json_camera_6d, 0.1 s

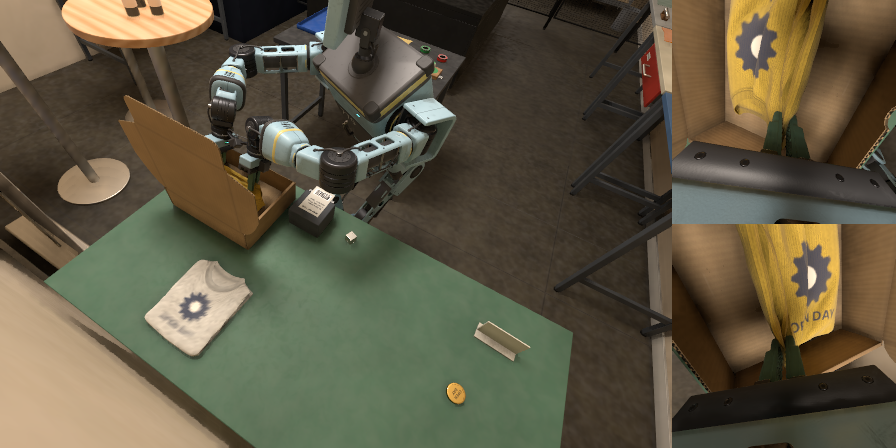R -411 -198 1105, -28 78 56, -43 41 -80, 7. L -285 -129 1072, -27 78 56, 44 -42 79, 7. Base. Camera 900, 10 -58 -81
{"right": {"position": [-0.411, -0.198, 1.105], "rotation": [0.856, 0.467, -0.220, -0.432, 0.414, -0.801], "gripper": 0.007}, "left": {"position": [-0.285, -0.129, 1.072], "rotation": [-0.856, -0.461, 0.236, 0.443, -0.417, 0.794], "gripper": 0.007}, "base": [0.000, 0.000, 0.000]}

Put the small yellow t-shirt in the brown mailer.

{"right": {"position": [-0.409, -0.199, 1.110], "rotation": [0.852, 0.475, -0.222, -0.441, 0.420, -0.793], "gripper": 0.006}, "left": {"position": [-0.283, -0.129, 1.076], "rotation": [-0.860, -0.457, 0.228, 0.438, -0.430, 0.789], "gripper": 0.006}, "base": [0.000, 0.000, 0.000]}
